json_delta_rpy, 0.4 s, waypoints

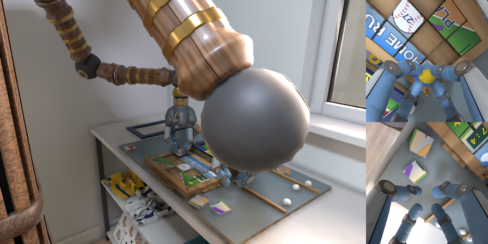R 459 -251 102, 2 -2 -100, 100 -7 2, 33, tips 0 -27 177, 26 0 176, 0 26 176, -26 0 176. L 511 95 62, 0 0 -100, -100 0 0, 27, tips 0 23 177, 25 1 179, 0 -24 178, -25 0 178. Base. Camera -49 -713 488, 55 78 -31, 82 -58 0

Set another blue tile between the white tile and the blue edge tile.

{"right": {"position": {"x": -41.2, "y": 2.4, "z": -35.6}, "rotation": {"roll": 0.8, "pitch": 0.7, "yaw": -5.2}, "grip": 0.22, "thumb": {"thumb_x": 0.0, "thumb_y": -5.0, "thumb_z": 2.0}, "index": {"index_x": 6.0, "index_y": 0.0, "index_z": 3.0}, "middle": {"middle_x": 0.0, "middle_y": 6.0, "middle_z": 3.0}, "ring": {"ring_x": -5.0, "ring_y": 0.0, "ring_z": 3.0}}, "left": {"position": {"x": 0.3, "y": 0.1, "z": 0.0}, "grip": 0.07, "thumb": {"thumb_x": 0.0, "thumb_y": -18.5, "thumb_z": -11.4}, "index": {"index_x": -30.5, "index_y": -1.0, "index_z": -19.5}, "middle": {"middle_x": -0.1, "middle_y": 30.0, "middle_z": -20.0}, "ring": {"ring_x": 30.5, "ring_y": 0.1, "ring_z": -19.5}}, "base": {"forward": 0.1, "left": 0.0, "turn_left": 0.0}}
